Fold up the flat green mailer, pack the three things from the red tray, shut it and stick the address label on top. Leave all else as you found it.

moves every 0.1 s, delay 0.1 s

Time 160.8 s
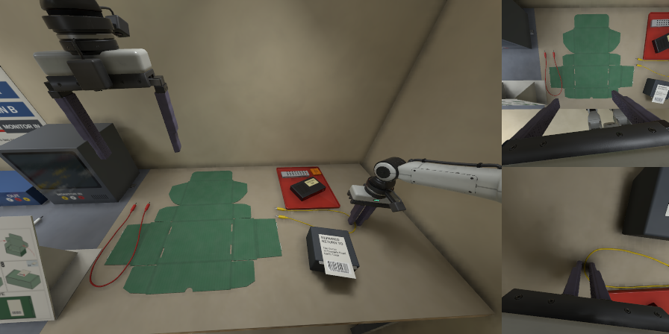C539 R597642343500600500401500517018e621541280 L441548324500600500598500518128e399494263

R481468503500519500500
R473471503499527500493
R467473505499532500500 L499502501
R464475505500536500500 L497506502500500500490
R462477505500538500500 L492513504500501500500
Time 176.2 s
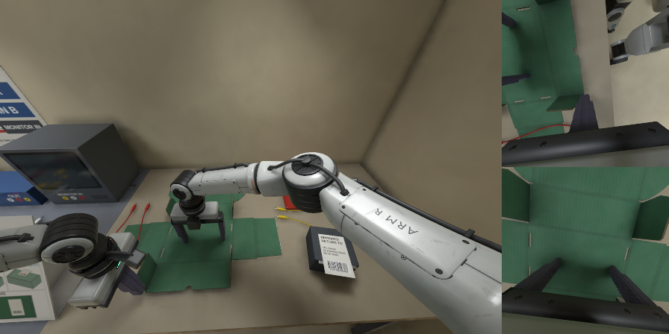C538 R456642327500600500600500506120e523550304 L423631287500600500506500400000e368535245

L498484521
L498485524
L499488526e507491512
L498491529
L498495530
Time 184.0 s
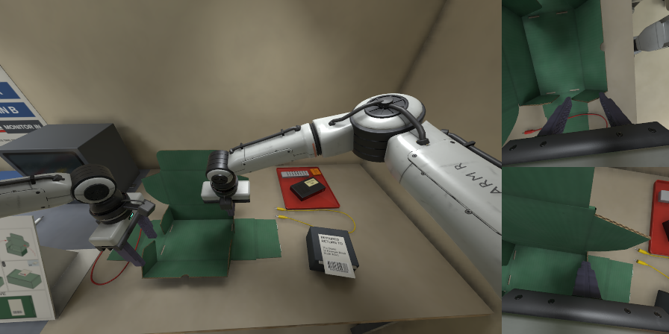C538 R480622341499597526600500503000e549528312 L421623309500600500503500400068e374531256

L499499521
L499501522
L499503522
L499507520e509501511
L499510518
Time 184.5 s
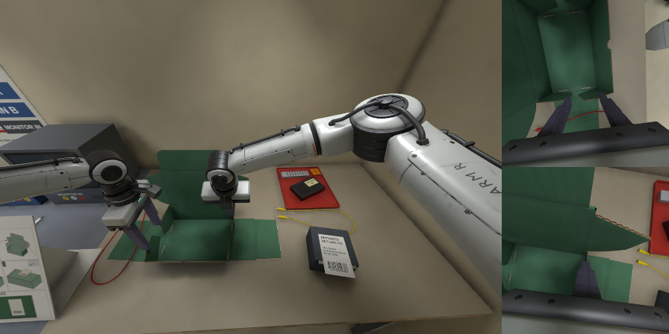C538 R480622341499597526600500503000e549528312 L421622320500600499503499400068e379532262

L499513515
L499516512
L499514506
hold
hold
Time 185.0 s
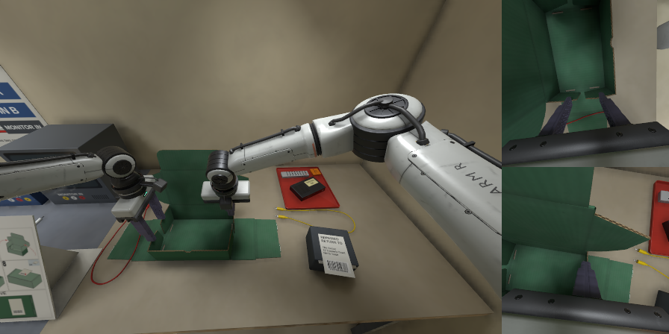C538 R480622341499597526600500503000e549528312 L421623326500600500503500400066e382533267

R503497501499500500500
R507486500498500500500
R514483497497500500500
R523488494495500500500
R533498493493500500500
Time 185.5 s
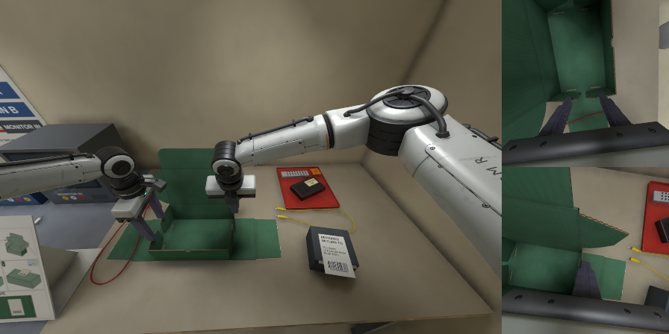C538 R485616339499597523600500503000e554525312 L421623326500600501503501400067e382532266

R540507492492500499500e536499498
R542514491492500499500e534503497
R540517491493500499500e533507496
R540521492493500499500e531509495
R539523494493500500500
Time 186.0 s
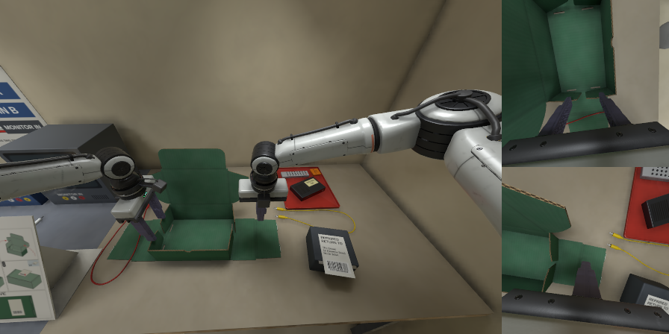C538 R507622334500600510600500503000e573526311 L421623326500600502503502400067e382532266

R536525494494500500500
R532526494495500499500
R523527496496500499500
R515526498
R507516500
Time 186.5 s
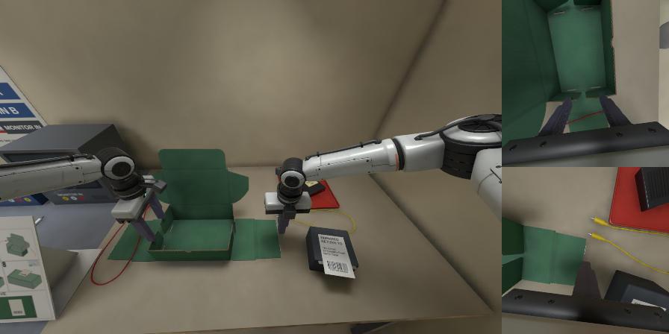C538 R524636331500600500600500503000e587534307 L421623326500600502503502400067e382532266

hold
R499501501
R499501501
R499501501499500500500
hold
R500504500
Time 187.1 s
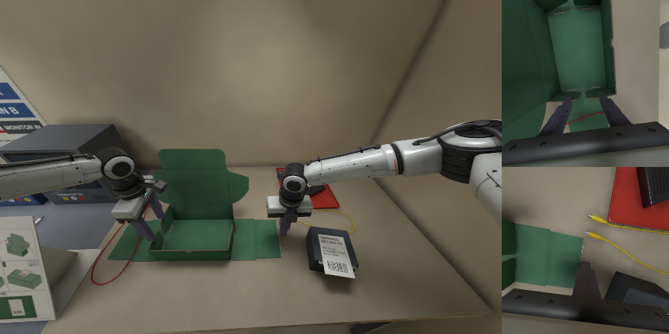C538 R526638331500600500600500503000e588536307 L421623326500600502503502400067e382532266

R500508499500501500500e497500501
R499511498
R497509499500501500500 L499512498
R496507499
R495505500
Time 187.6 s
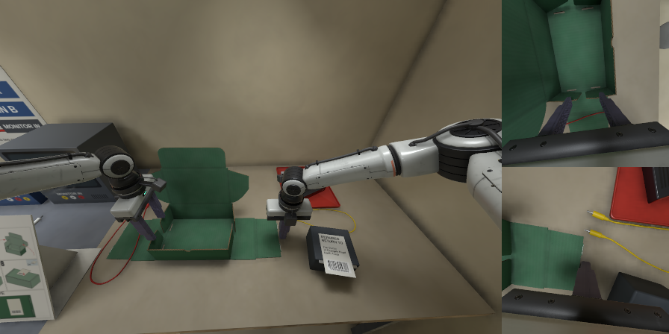C538 R525641329500600500600500502000e586536307 L421622326500600502503502400067e382532266

R496501501
R496496501
R497492501
R497491501
R496490501
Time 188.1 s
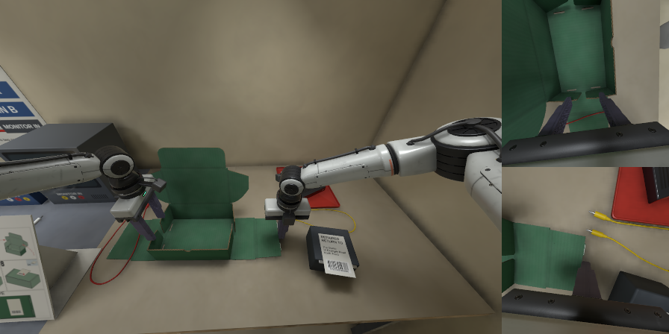C538 R524639329500600500600500501000e585536308 L421622326500600502503502400067e382532266

R495489501500500502500
R493488501500500505500
R491486501500500508500
R488485501499500512500
R484485501499499516500
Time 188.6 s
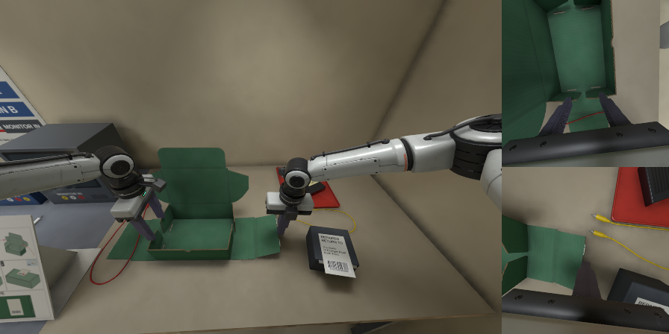C538 R522633329492600500600508501000e589533306 L421622326500600502503502400067e382532266

R481488501500500517500
R479493501500500517500e518506490
R477500501500500515500
R478507501500500512500
R477506500500500509500
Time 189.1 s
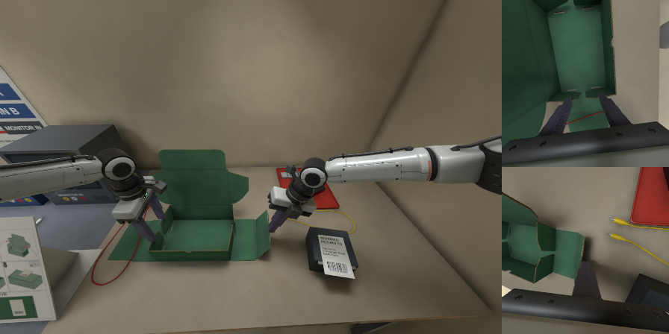C538 R513630329465594500594535501000e599538301 L421624327500600502503502400067e382533266

R478499501500500506500
R477490501499500503510
R475483501499500501507
R474483501500500500534
R473486501e480490510 Le502504502
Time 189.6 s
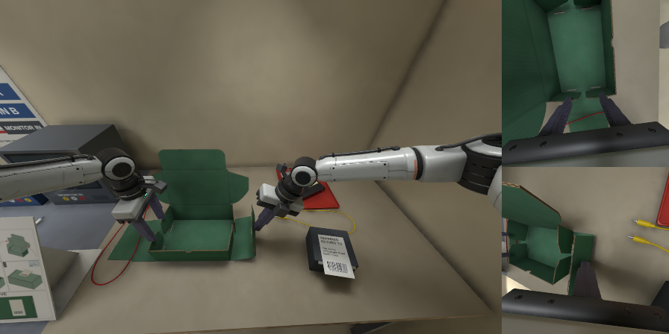C538 R499625329458591499591542501010e593539304 L421624326500600502503502400067e382533266

R471491501500499500540
R469497501500500500540
R469503501500500498540
R472507501500500495531
R476510501500500491500
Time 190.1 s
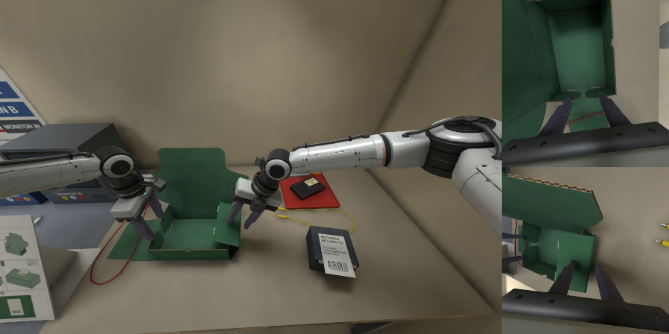C538 R484621329460592500592540501044e582535309 L421622326500600502503502400067e382531266

R482511501500500487500
R489511501500500484500
R495511501500500482500e452494503
R499512501500500483500e457495500 Le501507502
R503516501500500485500
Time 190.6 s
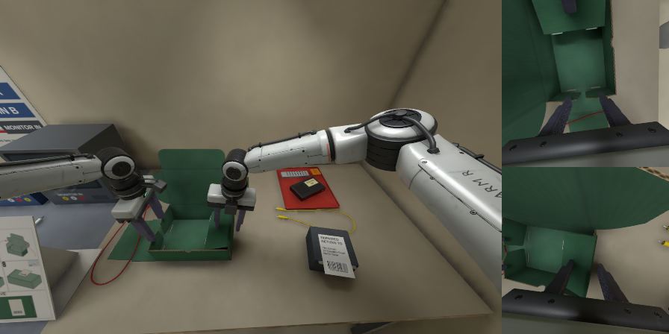C538 R477627329486599500599514501058e558534313 L421624326500600501503501400067e382532266

R506519501500500489492 L499512498498500500491
R508521501500499494500
R508519501500499497500
R507514501
hold
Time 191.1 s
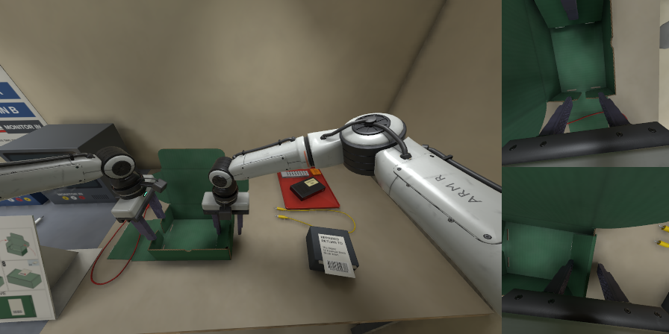C538 R478633329497600500600503502055e548536313 L421623327500600502503502400059e382532266

R508509501500500496460 L499512495
R507508502500500496460
R508507502499501496473 L498512496497500500500
hold
R506507502500500498500
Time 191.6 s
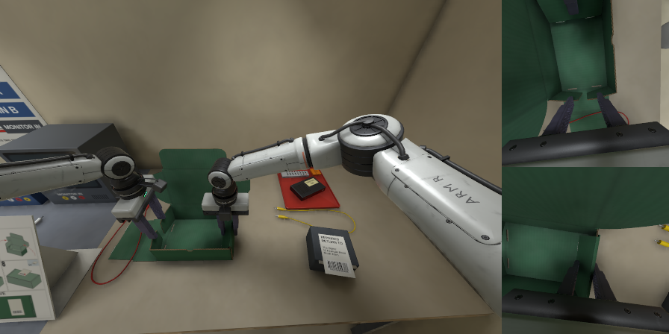C538 R479633328498600500600502501030e547536312 L421623327500600502503502400058e382532266

hold
hold
hold
hold
hold
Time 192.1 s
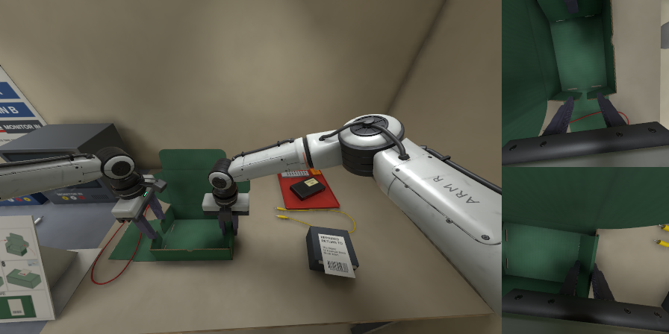C538 R479633328498600500600502501027e547536312 L421623327500600502503502400057e382532266

hold
hold
hold
hold
hold
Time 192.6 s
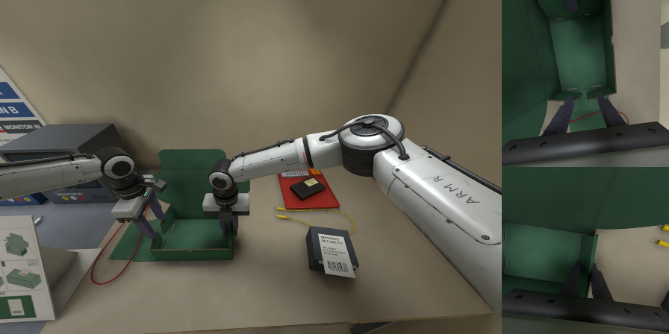C538 R480634328499600500600501501023e547536312 L421623327500600502503502400057e382532266

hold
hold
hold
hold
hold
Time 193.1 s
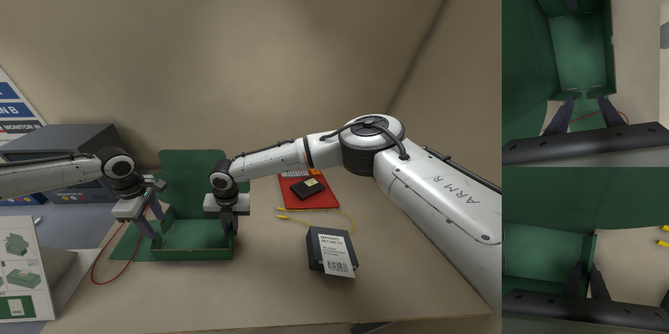C538 R480634329499600500600501501019e547536312 L421623327500600502503502400057e382532266

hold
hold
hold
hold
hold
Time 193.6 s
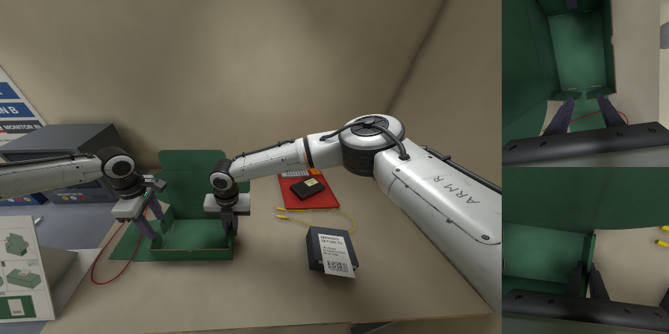C538 R480634329499600500600501501016e547536312 L421623327500600501503501400056e382532266

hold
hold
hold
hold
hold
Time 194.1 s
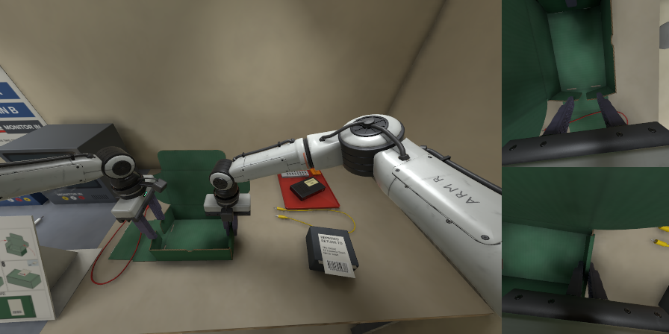C538 R481634329500600500600500501011e547537312 L421623327500600501503501400056e382532266

R497503501500500500496
hold
hold
hold
hold
